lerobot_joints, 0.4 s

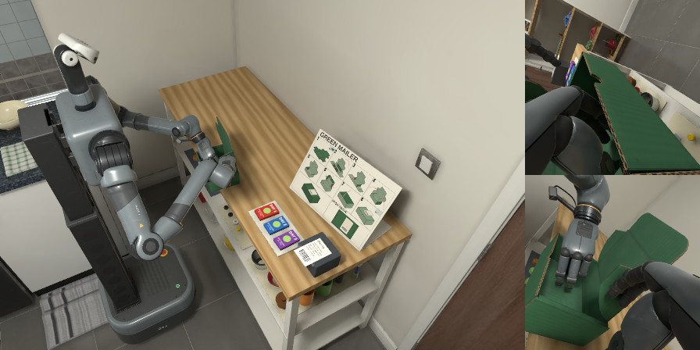R joints -7 45 -10 130 69 -53 -38, 473 -164 981, 28 24 -93, 40 85 34, 74, tips 17 1 124, 28 92 124, 6 90 125, -13 40 66. L joints 14 33 -44 115 46 -55 -55, 476 9 882, 42 -8 -90, 13 99 -3, 30, tips 16 -23 123, 25 -68 124, 6 -71 124, -13 -40 67. Torso joints 745. Base. Camera 48 -1223 2113, 34 62 -71, 87 -48 0
{"right_j1.pos": -7.0, "right_j2.pos": 45.5, "right_j3.pos": -9.6, "right_j4.pos": 130.4, "right_j5.pos": 69.4, "right_j6.pos": -53.5, "right_j7.pos": -37.9, "right_grip.pos": 77, "right_thumb_x.pos": 16.9, "right_thumb_y.pos": 0.6, "right_thumb_z.pos": 123.6, "right_index_x.pos": 27.7, "right_index_y.pos": 92.1, "right_index_z.pos": 124.4, "right_middle_x.pos": 5.6, "right_middle_y.pos": 89.7, "right_middle_z.pos": 124.6, "right_ring_x.pos": -13.1, "right_ring_y.pos": 40.1, "right_ring_z.pos": 66.4, "left_j1.pos": 13.5, "left_j2.pos": 33.3, "left_j3.pos": -43.9, "left_j4.pos": 115.1, "left_j5.pos": 46.2, "left_j6.pos": -54.9, "left_j7.pos": -54.9, "left_grip.pos": 31, "left_thumb_x.pos": 16.3, "left_thumb_y.pos": -23.2, "left_thumb_z.pos": 123.5, "left_index_x.pos": 25.4, "left_index_y.pos": -68.1, "left_index_z.pos": 124.4, "left_middle_x.pos": 5.6, "left_middle_y.pos": -70.6, "left_middle_z.pos": 124.5, "left_ring_x.pos": -13.1, "left_ring_y.pos": -39.9, "left_ring_z.pos": 66.9, "t1.pos": 744.8, "forward.pos": 0.0, "left.pos": 0.0, "turn_left.pos": 0.0}

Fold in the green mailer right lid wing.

{"right_j1.pos": -1.1, "right_j2.pos": 44.0, "right_j3.pos": -19.3, "right_j4.pos": 129.8, "right_j5.pos": 55.8, "right_j6.pos": -50.4, "right_j7.pos": -42.2, "right_grip.pos": 80, "right_thumb_x.pos": 17.0, "right_thumb_y.pos": 0.5, "right_thumb_z.pos": 123.6, "right_index_x.pos": 28.1, "right_index_y.pos": 92.8, "right_index_z.pos": 124.9, "right_middle_x.pos": 5.6, "right_middle_y.pos": 94.6, "right_middle_z.pos": 124.6, "right_ring_x.pos": -13.2, "right_ring_y.pos": 40.0, "right_ring_z.pos": 66.4, "left_j1.pos": 13.8, "left_j2.pos": 33.1, "left_j3.pos": -44.6, "left_j4.pos": 113.5, "left_j5.pos": 45.6, "left_j6.pos": -55.1, "left_j7.pos": -55.1, "left_grip.pos": 32, "left_thumb_x.pos": 16.4, "left_thumb_y.pos": -23.1, "left_thumb_z.pos": 123.5, "left_index_x.pos": 25.4, "left_index_y.pos": -70.9, "left_index_z.pos": 125.3, "left_middle_x.pos": 5.6, "left_middle_y.pos": -70.4, "left_middle_z.pos": 124.4, "left_ring_x.pos": -13.2, "left_ring_y.pos": -39.8, "left_ring_z.pos": 66.9, "t1.pos": 744.1, "forward.pos": 0.0, "left.pos": 0.0, "turn_left.pos": 0.0}
